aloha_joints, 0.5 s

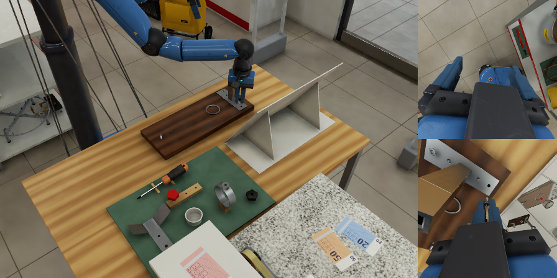R joints 14 28 67 0 -95 -88, 585 -341 93, -1 0 -100, 96 -28 -1, 10. L joints 0 3 118 0 -105 -7, 485 216 183, 26 0 -97, -12 -99 -3, 94. Torso joints 817. Base. Camera 316 -1479 1073, 9 69 -72, 99 -14 -1
[0.000, 0.048, 2.053, -0.001, -1.841, -0.121, 1.00, 0.243, 0.487, 1.165, -0.002, -1.663, -1.528, 0.10, 0.817, 0.000, 0.000, 0.000]

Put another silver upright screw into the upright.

[0.001, 0.048, 2.052, 0.000, -1.841, -0.122, 1.00, 0.212, 0.521, 1.040, -0.004, -1.569, -1.529, 0.08, 0.817, 0.000, 0.000, 0.000]
